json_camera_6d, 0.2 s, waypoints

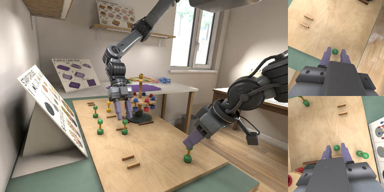R -79 83 626, 21 95 -23, -87 7 -49, 34. L 149 138 473, -42 70 57, 71 -14 69, 34. Base. Camera 335, 6 -97 -25
{"right": {"position": [-0.079, 0.083, 0.626], "rotation": [0.450, -0.303, -0.840, -0.868, 0.071, -0.491], "gripper": 0.034}, "left": {"position": [0.149, 0.138, 0.473], "rotation": [-0.564, -0.698, 0.441, 0.710, -0.138, 0.691], "gripper": 0.034}, "base": [0.000, 0.000, 0.000]}

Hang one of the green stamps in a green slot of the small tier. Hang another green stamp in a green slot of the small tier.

{"right": {"position": [-0.076, 0.095, 0.623], "rotation": [0.451, -0.301, -0.841, -0.868, 0.071, -0.491], "gripper": 0.034}, "left": {"position": [0.144, 0.147, 0.480], "rotation": [-0.565, -0.697, 0.441, 0.709, -0.137, 0.692], "gripper": 0.034}, "base": [0.000, 0.000, 0.000]}
